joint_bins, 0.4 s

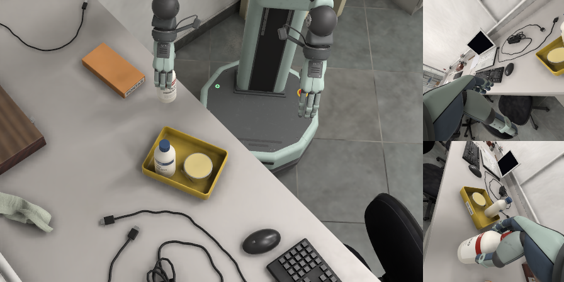R joints 157 -5 -45 125 -41 -4 -19, 447 -345 1040, 1 0 -100, 100 0 1, 47, tips 13 7 105, 18 65 105, 3 68 105, -11 64 102. L joints 144 -1 57 74 62 -25 -14, 560 3 1165, 0 0 -100, -100 0 0, 81, tips 13 10 103, 18 -89 104, 3 -89 105, -11 -90 102. Torso joints 712. Camera 1384 -241 2389, -48 2 -87, -6 100 5

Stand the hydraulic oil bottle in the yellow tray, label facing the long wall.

122 91 158 115 184 123 247 104 128 128 128 128 128 128 128 128 128 128 128 128 128 128 128 129 128 128 129 255 128 128 128 128 128 128 128 128 128 128 128 128 128
